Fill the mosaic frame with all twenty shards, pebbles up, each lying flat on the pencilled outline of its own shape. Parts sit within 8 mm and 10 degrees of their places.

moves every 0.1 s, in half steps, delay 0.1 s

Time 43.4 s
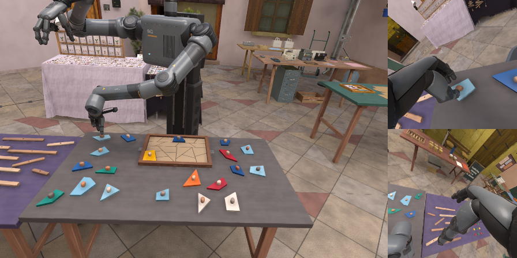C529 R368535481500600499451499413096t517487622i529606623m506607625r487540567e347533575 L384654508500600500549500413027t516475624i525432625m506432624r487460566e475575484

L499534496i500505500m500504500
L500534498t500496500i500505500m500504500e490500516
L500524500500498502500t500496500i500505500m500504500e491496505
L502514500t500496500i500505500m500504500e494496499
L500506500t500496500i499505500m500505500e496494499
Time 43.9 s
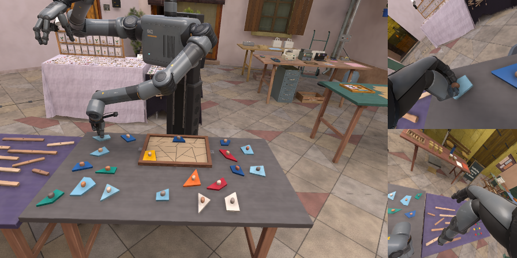C529 R368535481500600499451499413096t517487622i529606623m506607625r487540567e347533575 L383661508500600500549500413013t517468624i525439625m506438624r487460566e473575487

Lt500501500i500501500m500505500
Lt501497499i500502499m500501500
Lt501490497i500505498m500502498r500500498
Lt502485495i499507497m500504497r500500497
Lr500500497
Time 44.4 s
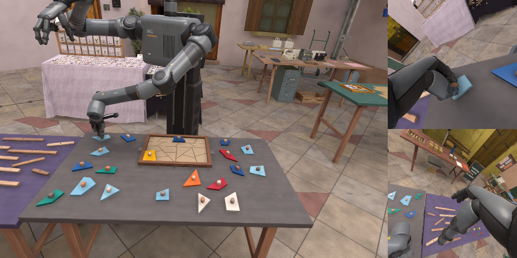C529 R368535481500600499451499413096t517487622i529606623m506607625r487540567e347533575 L383661508500600500549500413009t516467623i525442625m506441624r487460565e472574487

Lm500505498r500500497
Li499507498r500500497
Lt502487496i499508498r500500497
Lr500500497
L500502500t502486496m500506498
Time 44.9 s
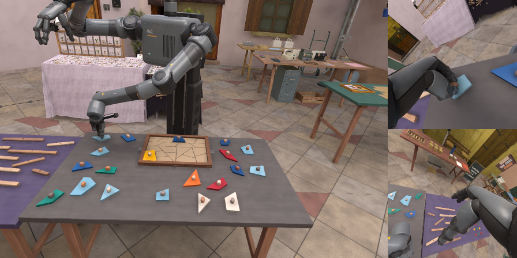C529 R368535481500600499451499413096t517487622i529606623m506607625r487540567e347533575 L383661508500600500549500413008t517466623i525442625m506441624r487460560e472574487

Lr500499498e494494499
Li499508497r500499498
L502504500
hold
Lt502485495r500499499
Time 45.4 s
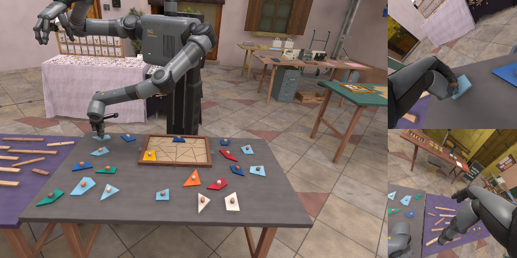C529 R368535481500600499451499413096t517487622i529606623m506607625r487540567e347533575 L383661508499600500550500413008t516466623i524442625m506441624r487459557e472573486

L502498500
L502476500
L502450498500496498500
L519430489500480498500
L542426480500462500500
L565450471500446500500
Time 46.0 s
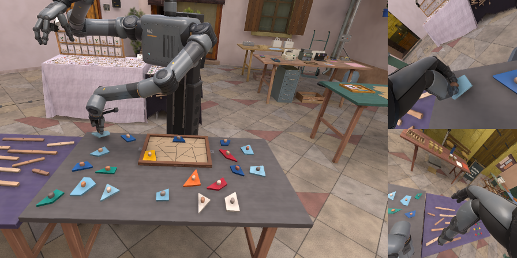C529 R368535481501600499451499413096t517487622i529606623m506607625r487540567e347533575 L386650506501600499558499418008t516466623i525442625m506441624r486458557e483570474

L580478465500434500500
L586496464502428502500
L588500466502426502500
L586500464500426500500
L584502462500428500500
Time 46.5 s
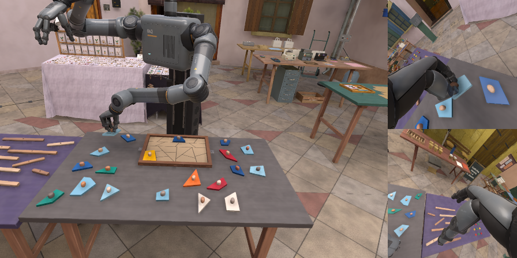C529 R368535480500600499451499413096t517487622i529606623m506607625r487540567e347533575 L409645496500600500596500473008t516466623i525442625m506441624r486458557e518578470

L585502460500426500500
L587504458500426500500
L585504458498426498500
L585504460498426498500
L585502460498426498500
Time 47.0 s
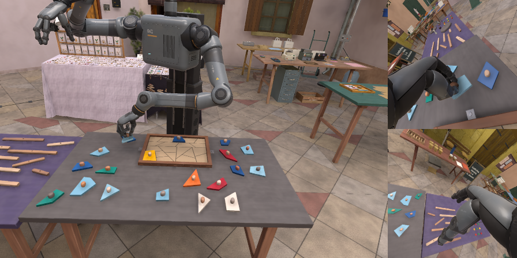C529 R368535480500600499451499413096t517487622i529606623m506607625r487540567e347533575 L430645486500600500594500534008t516466623i525442625m506441624r486458557e544588490

L587504460500426498500
L587504460500426498500e546508568
L587504460500426498500e537506564
L587504458498426498500e527508563
L587504460500426498500e519508562
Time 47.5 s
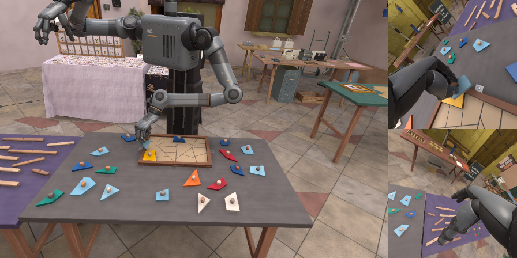C529 R368535481500600499451499413096t517487622i529606623m506607625r487540567e347533575 L455645475499600500547500588008t516466623i525442625m506441624r486458557e556590508

L588504462500426498500e512508557
L584506462500428498500
L572518468500440498500
L557530474500452498500
L534534485500470498500
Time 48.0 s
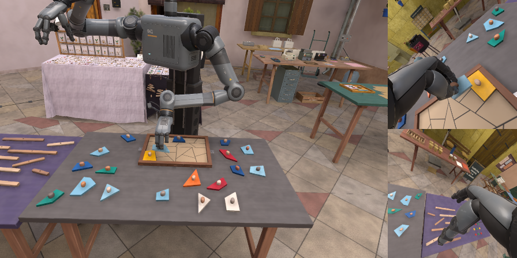C529 R368535481500600499451499413096t517487622i529606623m506607625r487540567e347533575 L473647466499600500495500600008t516466623i525442625m506441624r486458557e557592521

L514532496
L504520499
L500508500
L500502500500500498500
hold
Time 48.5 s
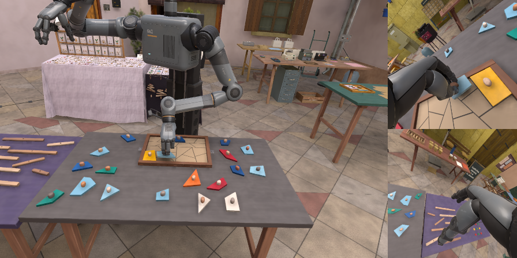C529 R368535481500600499451499413096t517487622i529606623m506607625r487540567e347533575 L476653465500600500486500599008t516466623i525442625m506441624r486458557e556593522

hold
L497504505502500500500
L493510507502498500500
L495516507
L498518502e495502495
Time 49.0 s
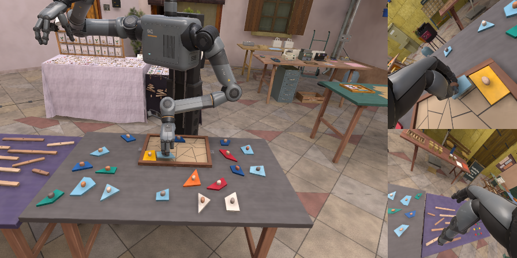C529 R368535481500600499451499413096t517487622i529606623m506607625r487540567e347533575 L475654466500600501485500599008t516466623i525442625m506441624r486458557e555594522

L500518498e497500490
L499516494
L497512494
L497506496
hold
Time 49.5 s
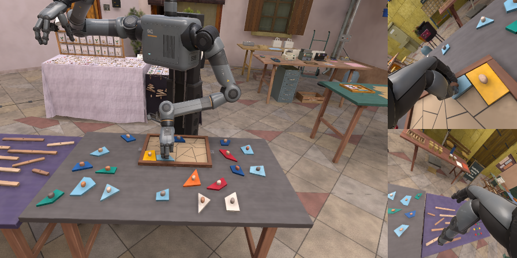C529 R368535480500600499451499413096t517487622i529606623m506607625r487540567e347533575 L475659465501600501485500599008t516466623i525442625m506441624r486458557e554594521

hold
L500500500t501489497i500507498
L500502500t500496499i500502499m500502499
Lt500501500i500499500m500499500
Lt500501500
Lt500501500i500498500m500498500
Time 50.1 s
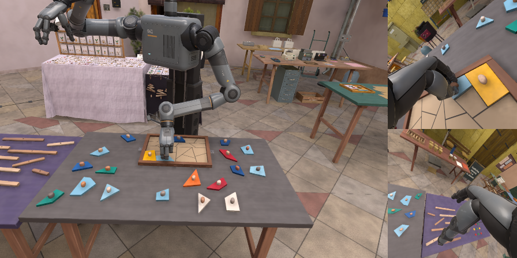C529 R368535481500600499451499413096t517487622i529606623m506607625r487540567e347533575 L474659465500600501485500599011t516468623i525440625m506440625r486458557e554594521

L500494500t500502500i500498500m500498500
L500472500t500505500i501494500m500495500r500500501
L501448492500496500500t501506500i501492500m500493500r500501505
L505440461500488500500r500501505
L506450426500478500500r500501505
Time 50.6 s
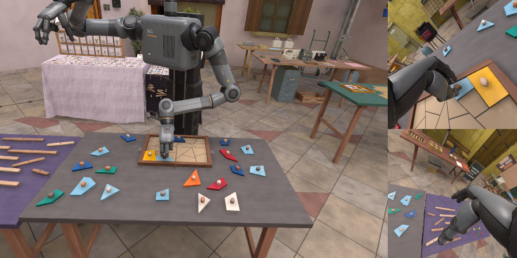C529 R368535481500600499451499413096t517487622i529606623m506607625r487540567e347533575 L475650462500600500481500598025t517474624i525432625m506432624r487459561e553594520

L508472400500472500500i500499500r500501505e460514457
L509494390500468500500r500501505e452512448
L511502386498466500500e446510445
L511504386498466500500e441506441
L511504387500468500500
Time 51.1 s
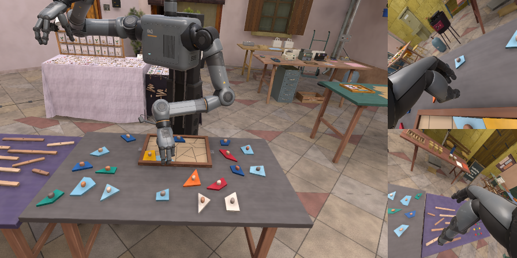C529 R368535480500600499451499413096t517487622i529606623m506607625r487540567e347533575 L477647436500600500456500590027t517474623i525431625m506431625r487460566e540597507

L511504387500468500500
L508510400498472500500
L507516418498478500500
L505524449498486500500
L503528475498492500500
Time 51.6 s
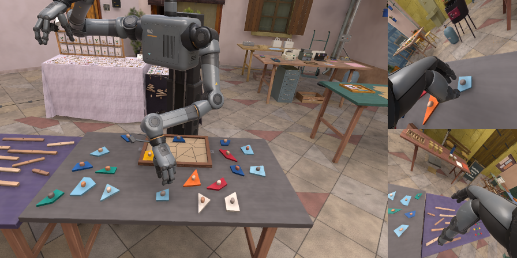C529 R368535480500600499451499413096t517487622i529606623m506607625r487540567e347533575 L479650410500600501435499576027t517474623i525431625m506431625r487460567e526595493

L501520494
L502508500
hold
hold
L500518498500500498500t500498500i500503500m500503500
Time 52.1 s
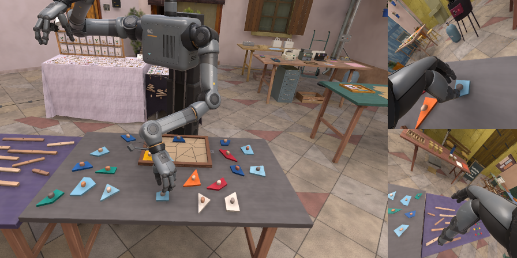C529 R368535481500600499451499413096t517487622i529606623m506607625r487540567e347533575 L480654408500600500434500575027t517474623i525431625m506431625r487460567e525595493

L499536496t500495500i499505500m500505500
L498536498i499505500m500505500
L498526500t500496500i499506500m500505500
L500514500t500496500i499506500m500505500
L502506500t500496500i499506500m500505500
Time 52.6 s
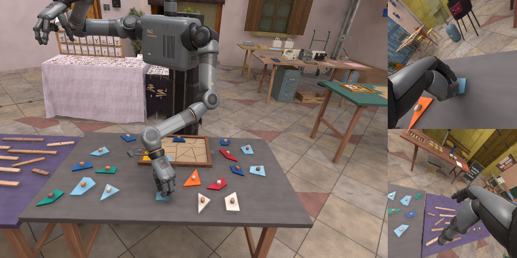C529 R368535480500600499451499413096t517487622i529606623m506607625r487540567e347533575 L480661408501600500434500575015t517469623i525438625m506438625r487460567e522595493

Lt500499500i499506500m500505500
Lt500501500i500501499m500505500
Lt500496499i500504499m500501499
Lt501488497i500505498m500502498r500500498
Lt501486496i499507498m500503498r500500497
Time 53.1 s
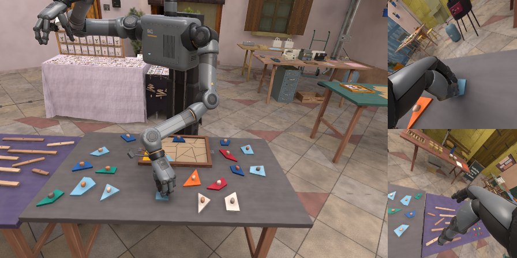C529 R368535481500600499451499413096t517487622i529606623m506607625r487540567e347533575 L480661408501600500434500575010t516468624i524442625m506442624r487460566e522595493

Lm500504498r500500497
Lt502488497m500505498r500500497
Lr500500497
Lt502487497i499508498r500500497
L500502500t502487496i499508497r500500497
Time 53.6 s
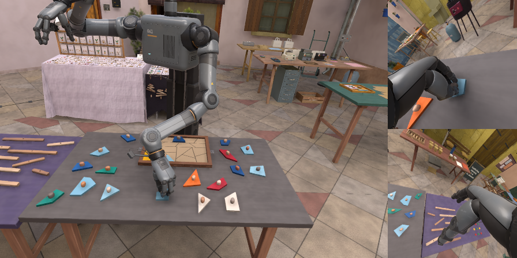C529 R368535481500600499451499413096t517487622i529606623m506607625r487540567e347533575 L480661408501600500434500575009t516467624i524442625m506442624r487460561e522595493

L500504500r500500497
Lt502486496m500506498r500499497
L500504500t502484495i499509497m500507497
Lr500499499
Lt503484495r500499499
L500500500r500499499
